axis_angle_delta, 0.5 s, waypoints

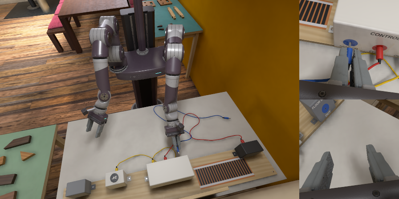R 475 -375 161, 51 -48 -71, -68 -73 0, 59. L 631 59 96, 75 0 -66, 1 -100 0, 11. Base. Camera 883 -107 897, -60 8 -79, 20 98 -5

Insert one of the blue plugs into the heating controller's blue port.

right position: 0.0 0.0 0.0
left position: 0.2 -0.3 0.0; rotation: -0.18 -0.48 -0.86 0.8; gripper: 0.0
base: 0.0 0.0 0.0
